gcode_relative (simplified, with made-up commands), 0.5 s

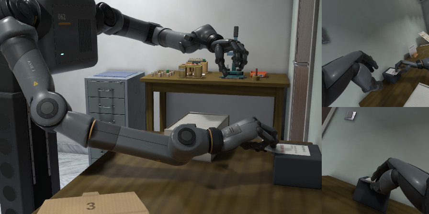R 749 -78 884, 57 59 -57, 65 9 75, 5, tips 17 36 124, 24 57 125, 6 59 125, -13 40 67. L 601 154 1046, 32 -53 -78, -79 31 -53, 40, tips 17 -19 124, 26 -75 124, 6 -75 125, -13 -40 67. Base. Camera 870 -1020 1192, -39 89 -22, 92 40 -1

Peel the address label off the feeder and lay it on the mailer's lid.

T1 G91 G1 X0.1 Y0.0 Z0.6 A0.0 B0.0 C0.0 S0.0
T1 M100 (thumb) -0.1 5.3 -1.8
T1 M100 (index) -0.4 -1.3 -0.8
T1 M100 (middle) 0.0 -0.7 -0.8
T1 M100 (ring) 0.0 0.0 -3.1
